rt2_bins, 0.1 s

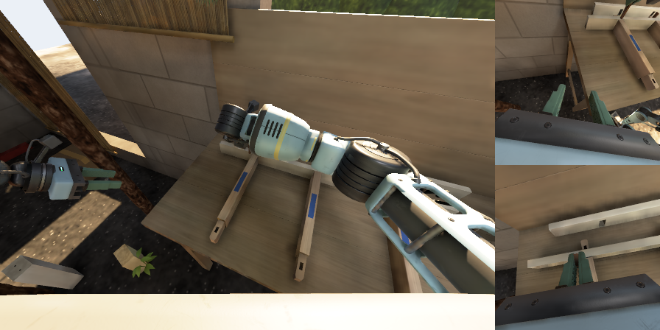R 665 -12 132, 59 -24 -77, -37 -93 1, 6. L 476 394 144, 49 -51 -71, -71 -70 1, 46. Base. Head 0 48. Camera 184 0 530, 67 0 -74, 0 -100 0

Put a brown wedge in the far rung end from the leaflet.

0 135 122 127 128 128 128 255 128 128 128 128 128 128 149 128 128 128 128 128
